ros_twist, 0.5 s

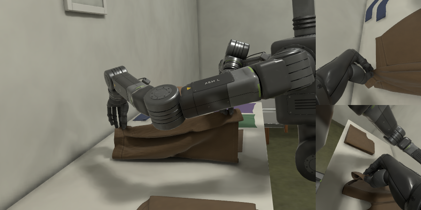R 234 98 976, -1 8 -100, 9 99 8, 0, tips 12 38 124, 22 50 126, 3 52 126, -13 48 122, -27 49 110. L 636 150 906, 0 3 -100, -64 76 2, 0, tips 15 -36 124, 21 -50 125, 6 -50 125, -12 -47 122, -28 -49 109. Base. Camera -77 1072 1227, 50 -84 -21, -86 -50 -7

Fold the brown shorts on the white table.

right_twist: {linear: {x: 0.038, y: -0.158, z: 0.021}, angular: {x: 0.12, y: 0.02, z: 0.00}}
right_gripper: {position: 0.000}
right_thumb: {thumb_x: 0.000, thumb_y: 0.000, thumb_z: 0.000}
right_index: {index_x: 0.000, index_y: 0.000, index_z: 0.000}
right_middle: {middle_x: 0.000, middle_y: 0.000, middle_z: 0.000}
right_ring: {ring_x: 0.000, ring_y: 0.000, ring_z: 0.000}
right_little: {little_x: 0.000, little_y: 0.000, little_z: 0.000}
left_twist: {linear: {x: 0.020, y: -0.089, z: 0.013}, angular: {x: 0.05, y: 0.01, z: 0.00}}
left_gripper: {position: 0.000}
left_thumb: {thumb_x: 0.000, thumb_y: 0.000, thumb_z: 0.000}
left_index: {index_x: 0.000, index_y: 0.000, index_z: 0.000}
left_middle: {middle_x: 0.000, middle_y: 0.000, middle_z: 0.000}
left_ring: {ring_x: 0.000, ring_y: 0.000, ring_z: 0.000}
left_little: {little_x: 0.000, little_y: 0.000, little_z: 0.000}
cmd_vel: {linear: {x: 0.000, y: 0.000}, angular: {z: 0.000}}
